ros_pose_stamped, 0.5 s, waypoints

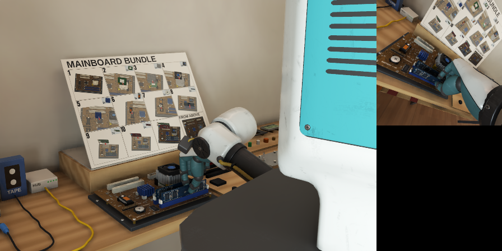R 473 -275 47, 16 -5 -99, 95 -26 17, 0, tips 14 42 122, 16 57 126, 7 45 63, -10 43 56, -22 42 51. Base. Camera -104 389 432, 64 -73 -26, -75 -66 1
pose: {position: {x: 0.4734, y: -0.2746, z: 0.0469}, orientation: {x: 0.792, y: 0.604, z: 0.047, w: 0.070}}
gripper: {position: 0.0000}
thumb: {thumb_x: 0.0141, thumb_y: 0.0422, thumb_z: 0.1224}
index: {index_x: 0.0162, index_y: 0.0574, index_z: 0.1258}
middle: {middle_x: 0.0066, middle_y: 0.0453, middle_z: 0.0625}
ring: {ring_x: -0.0102, ring_y: 0.0428, ring_z: 0.0562}
little: {little_x: -0.0222, little_y: 0.0417, little_z: 0.0512}
base: {forward: 0.0000, left: 0.0000, turn_left: 0.000}

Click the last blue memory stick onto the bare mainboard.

pose: {position: {x: 0.5064, y: -0.3374, z: 0.0876}, orientation: {x: 0.793, y: 0.604, z: 0.048, w: 0.064}}
thumb: {thumb_x: 0.0142, thumb_y: 0.0386, thumb_z: 0.1226}
index: {index_x: 0.0164, index_y: 0.0591, index_z: 0.1251}
middle: {middle_x: 0.0066, middle_y: 0.0453, middle_z: 0.0645}
ring: {ring_x: -0.0102, ring_y: 0.0418, ring_z: 0.0582}
little: {little_x: -0.0223, little_y: 0.0417, little_z: 0.0522}
base: {forward: -0.0001, left: -0.0001, turn_left: -0.001}
